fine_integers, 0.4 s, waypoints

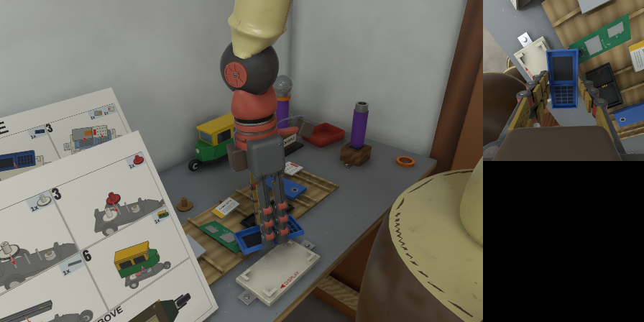R 356 131 72, -7 -5 -100, 96 -27 -6, 51. Camera -45 452 492, 72 -49 -49, -58 -82 -3
35629,13099,7163,-24939,-19013,1427,5095

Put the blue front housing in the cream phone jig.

31893,13677,5947,-20107,-23714,1486,4529
